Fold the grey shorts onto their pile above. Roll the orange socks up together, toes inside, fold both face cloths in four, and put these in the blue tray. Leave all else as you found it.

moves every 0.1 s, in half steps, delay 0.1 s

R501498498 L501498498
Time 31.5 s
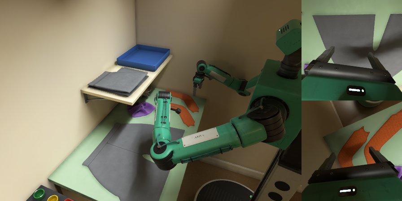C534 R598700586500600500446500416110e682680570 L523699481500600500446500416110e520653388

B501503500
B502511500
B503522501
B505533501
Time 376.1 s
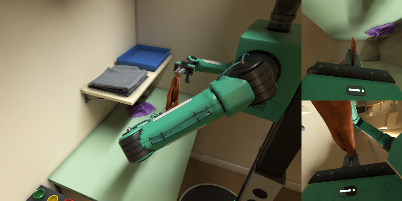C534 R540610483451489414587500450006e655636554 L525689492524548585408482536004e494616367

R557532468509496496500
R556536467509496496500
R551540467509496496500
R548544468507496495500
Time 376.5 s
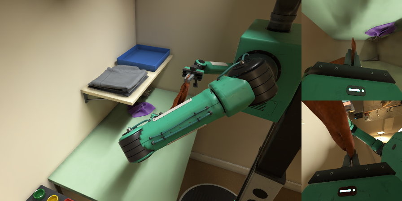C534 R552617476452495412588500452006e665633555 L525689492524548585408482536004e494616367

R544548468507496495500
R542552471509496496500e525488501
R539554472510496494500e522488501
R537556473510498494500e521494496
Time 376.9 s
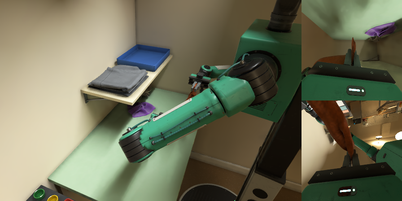C534 R561627470454502411589500454006e672631554 L525689492524548585408482536004e494616367

R533558475509498496500e518502492 L505494496500498496500
R529560478509498496500e514504492 L507488495500494488500
R522564482509496496500e508506491 L513484494499490478500
R516568488510496494500e502506492 L516480493500486472500
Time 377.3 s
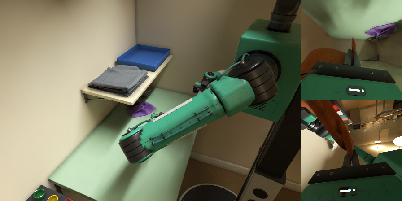C534 R568640465456509411590500455006e677631552 L525688492524547585407486534004e494617366

R508570493513498494500e497508494 L517478491499484469500
R504572498513500494500e493508496 L517478491499486469500
R500570500513500494500 L517476491499486469500
R497570501515500495500 L516476493499486469500
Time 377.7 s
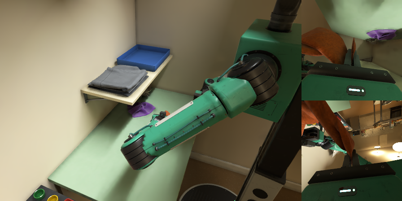C534 R570655463458518411590500457006e677632551 L528684490525543587403506524004e497618362

R497570501515500495500 L516478493499488469500
R499572502513500494500 L518476492499488469500
R497570501513500494500 L518476492499488469500
R497570501513500494500 L519476490499488469500
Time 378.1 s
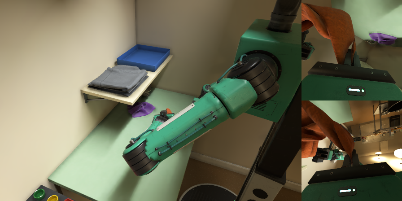C534 R569670464459528414590500457006e675635549 L531679489525538589405528515004e499620357

R494570503515500495500 L517476491499488469500
R488568505515500495500 L518478492497488468500
R483566506513500494500 L517476494497490468500
R476564509513500494500e462516494 L518476492500490468500
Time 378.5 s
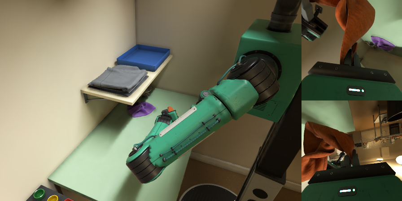C534 R567685464460538417590500457006e671639546 L535675487525534591413549506004e502622353

R472562512513500494500e459516495 L518476492500490468500
R472560512513500494500e461518491 L518478492497490468500
R479546509509500496500e470514492 L513480494498494476500
R485530505506500497500 L510488494499496486500
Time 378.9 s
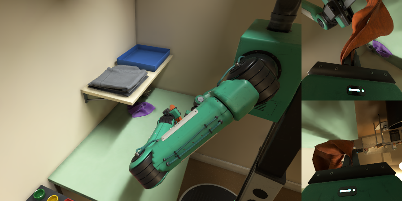C534 R561699467462547421590500457006e663642544 L538670486526529592427568499004e504624350

R494514503 L505492499500498493500
hold
hold
L503498499
